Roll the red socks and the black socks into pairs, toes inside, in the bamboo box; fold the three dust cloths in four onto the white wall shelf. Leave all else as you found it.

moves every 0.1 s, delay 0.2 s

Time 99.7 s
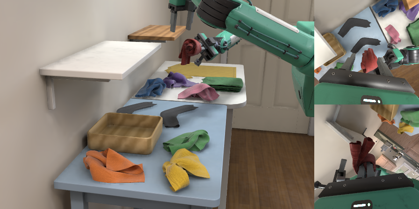C518 R538560610445495417553575461004e623549729 L526542616492598520584496554068e545516517

R502502497509500513500 L503500493504516500504e496510489
R503501497510499513500 L504501493503516500500e497509490
R503501497510499513500 L505501493503516501500e497510490
R503501498509500514500 L505502492504517501500
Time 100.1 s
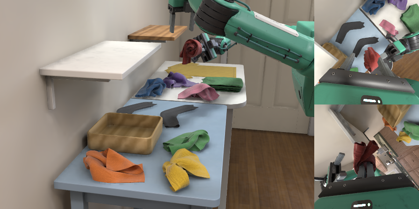C518 R538561609447495416537589471004e623548729 L526543614497596526594494532072e543519512

R503501497509500514500 L505503491504517501505
R502501497509499513500 L505503491504516500500
R502501497509499513500 L506503491504516500500
R503502498509499514500e499496500 L506504490504516501500
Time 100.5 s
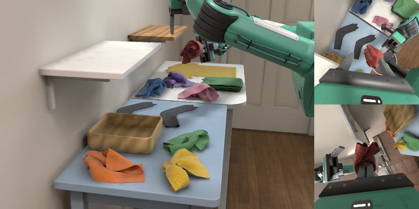C518 R539562609449496414516598486004e623549729 L529544611503595532600495505077e542525507

R503502498509500513500 L507505490503516501504
R502500498506500508500 L508505490503517501500
L508506489503516500500
L508507488504516500500e498513489
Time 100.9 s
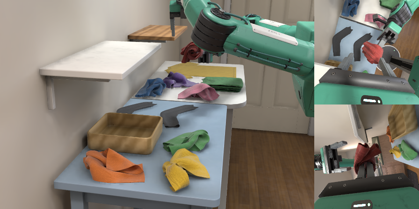C518 R540563608450497414500600497004e623549729 L531546607509593535599496484081e540531503

L509508488504517500504
L509508487504517501500
L509509489503515501500
L506505492502509500500
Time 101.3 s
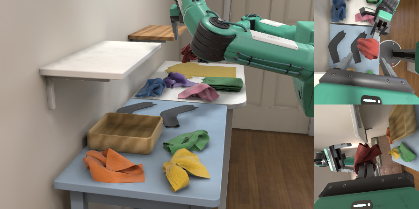C518 R540563608450497413499600497004e623548729 L534549603518591537592498460085e540537498

hold
hold
hold
hold
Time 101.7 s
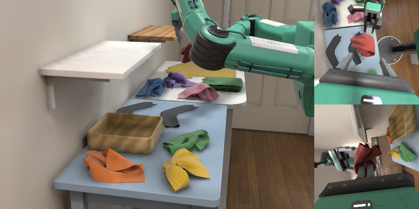C518 R540563609450497413499600497004e623548729 L536552600521590537587500450085e539539497

hold
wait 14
L500506505500500500512
L500512510500500501525
L500515512
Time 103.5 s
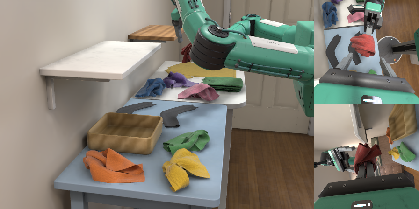C518 R540563608450497413499600497004e623548729 L535552601521591537587500450092e539539497

L501516512500500500500
L503519511
L504520509e498509505
L505522508e498510505
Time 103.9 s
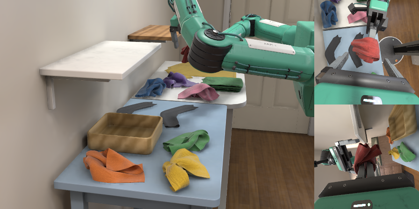C518 R540563609450497413499600497004e623548729 L535560607521591536587500450110e538543501

L506522507e498511505
L507518506e499509502
L506513504500500500485
L505506501
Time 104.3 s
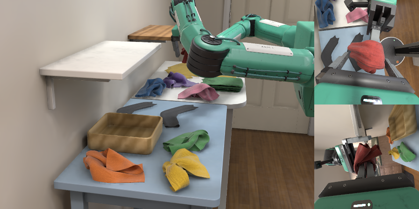C518 R540563609450497413499600497004e623548729 L538570611521591536587500450108e537547503

L504501499501500500482
L504499498
L503499498500500500490
L503499498500500500490
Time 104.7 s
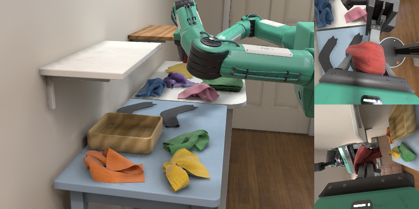C518 R540563609450497413499600497004e623548729 L539571611521590537587500450080e537548502

L503499498500500500490
L503499498500500500490
L503498497500500500490
L503499497500500500490
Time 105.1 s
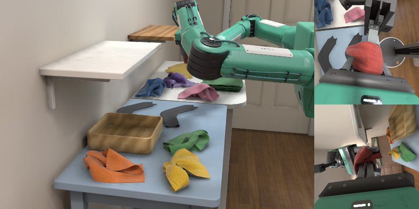C518 R540563609450497413499600497004e623548729 L540571611521591537587500450060e537548502

L502499496500500500490
L502499497500500500490
L502499498500500500491
hold
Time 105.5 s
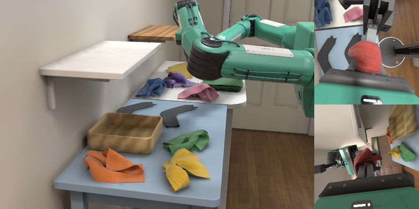C518 R540563608451497413499600497004e623548729 L540571610521591537587500450037e538548501

hold
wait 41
R499500500500501501510
R500500500500501500505 L502499499
R500500501500501500506 L501499499
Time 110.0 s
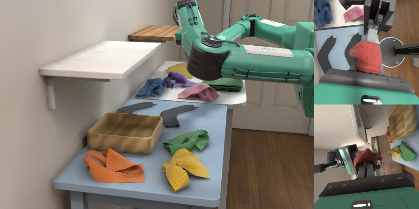C518 R540563608451497413499600497007e623549729 L540571610521591537587500451037e538548501

R500499502 L501499499
L501499499
R501499502 L501499499
R502499503
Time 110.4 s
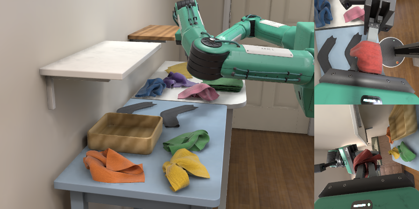C518 R540563609450497413499600497011e623549729 L540571610521591536587499450036e537548501

R503499505
R504500505
R504500506
R505499506 L501499499500501501496
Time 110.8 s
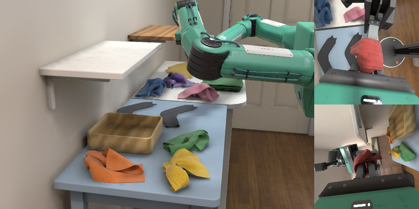C518 R541563611450497413499600497011e625548730 L540571610521591536587500450036e537548501

R506499507 L501499499
R506500508e508489502 L502499499500500500495
R507500509e509489502
R508499510e511490502 L501499498
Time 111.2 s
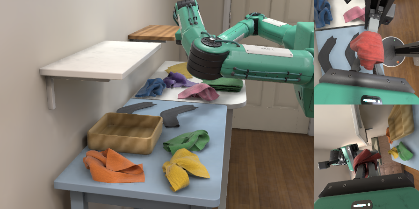C518 R543563614450497414499600497012e629545731 L540571610521591536586500450027e537547502

R509500512e514493503
R509500512e514494503
R510500514e516497504
R510499513
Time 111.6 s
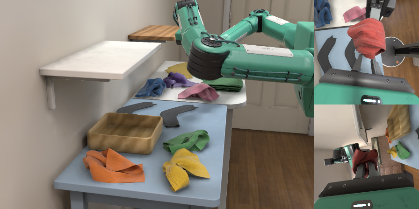C518 R546564620450497414499600497012e636542733 L540571610521591536587500450027e537548501

R506499509
hold
R500500499
hold
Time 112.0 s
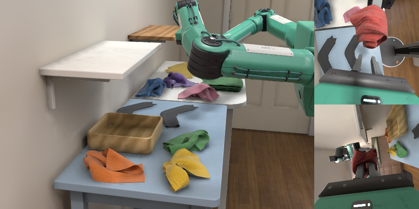C518 R549564624450497414499600497012e641541734 L540571610521591536587500450027e537547501

hold
hold
R501499498
hold
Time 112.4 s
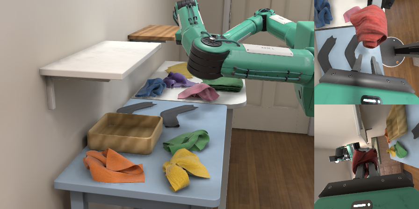C518 R548564624450497414499600497012e641541734 L540571610521591536587500450027e537547501

hold
hold
hold
hold
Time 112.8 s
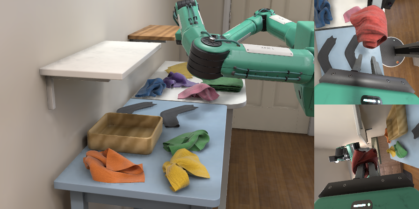C518 R548564624450497414499600497012e641542734 L540571610521591536587500450027e537547501

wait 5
L499499499501500500528
L497499500501500500540
L497500502500500500540
L498500503500500500540
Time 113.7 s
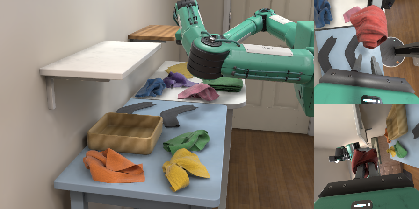C518 R548564624450497414499600497012e641542734 L540571610521591537587500450045e537548501

L499499503500500500535
L501499504
L505499509
L508499514
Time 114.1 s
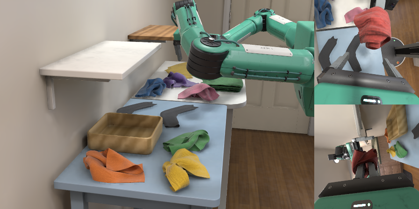C518 R548564624450497414499600497012e641542734 L539571612522591537586500450110e537548503

L511499518
L513499520
L513499518
L511499513500500501481
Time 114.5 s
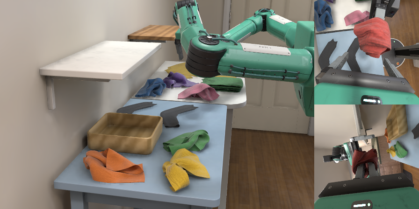C518 R548564624450497414499600497012e641542734 L543571620522591536586500450110e537547511

L508499506
L506499500500500500462
L504499497
L503499497501500500481
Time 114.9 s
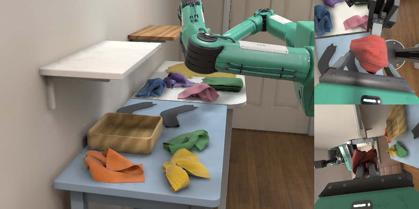C518 R548564624450497414499600497012e641542734 L546571624521591536587500450081e537546514

R501499499 L503499498
L503499498500500500490
L503499497500500500490
L502499497500500500492
